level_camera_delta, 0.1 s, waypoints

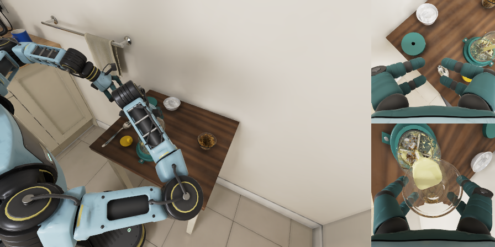R -100 523 444, 23 93 29, 4 -31 95, 89, tips 19 -54 131, 19 52 132, -19 38 131, -19 -39 131. L -268 509 617, 56 81 18, 30 0 -95, 24, tips 19 20 109, 19 -20 109, -19 -20 109, -19 20 109. Base. Camera 679, 3 75 66, 100 -3 0

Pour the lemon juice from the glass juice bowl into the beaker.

R495495499503500484486t500519502i501470499m501468492r501533492 L500500500500499501499t500500499i500499500m500500500r500500500 B500500500
